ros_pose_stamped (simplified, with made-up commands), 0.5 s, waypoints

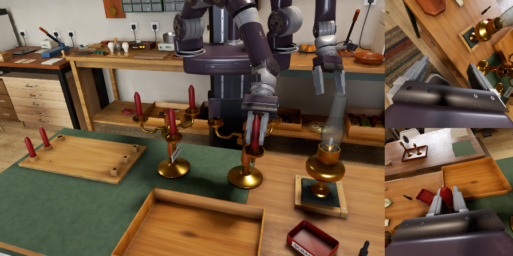R 605 14 236, 80 -21 -56, -26 -97 0, 23. L 300 314 235, 55 5 -83, 43 -87 24, 94. Base. Camera 1247 -93 633, -87 -8 -49, -6 100 -5
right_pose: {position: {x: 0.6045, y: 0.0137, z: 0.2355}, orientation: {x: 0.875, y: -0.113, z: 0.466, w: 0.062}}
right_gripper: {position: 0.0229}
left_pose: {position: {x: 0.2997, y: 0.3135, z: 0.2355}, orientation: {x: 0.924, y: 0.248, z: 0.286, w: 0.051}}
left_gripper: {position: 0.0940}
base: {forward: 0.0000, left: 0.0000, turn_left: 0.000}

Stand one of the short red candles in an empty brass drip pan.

right_pose: {position: {x: 0.6007, y: 0.0115, z: 0.2175}, orientation: {x: 0.878, y: -0.111, z: 0.461, w: 0.065}}
right_gripper: {position: 0.0000}
left_pose: {position: {x: 0.3007, y: 0.3133, z: 0.2355}, orientation: {x: 0.924, y: 0.248, z: 0.286, w: 0.050}}
base: {forward: 0.0000, left: -0.0001, turn_left: 0.000}
